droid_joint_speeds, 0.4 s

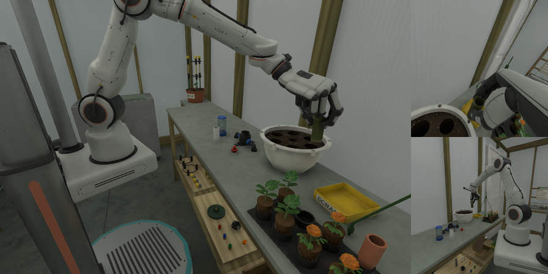R joints 37 21 96 -70 39 91, 581 -515 246, 27 -21 -94, -3 -98 21, 23, tips 22 41 176, 34 85 178, 9 85 177, -14 61 79, -31 60 72. Torso joints 500. Base. Camera -79 -722 455, 59 70 -41, 76 -65 -2

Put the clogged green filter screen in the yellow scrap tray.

[0.28, 0.37, -0.39, 0.03, -0.07, -0.08, 0.94, 0.000, 0.000, 0.000, 0.000, 0.000, 0.000, 0.000, 0.000, 0.000, 0.000, 0.000, 0.000, 0.000, 0.000, 0.000, 0.000, 0.000, 0.000, 0.000]
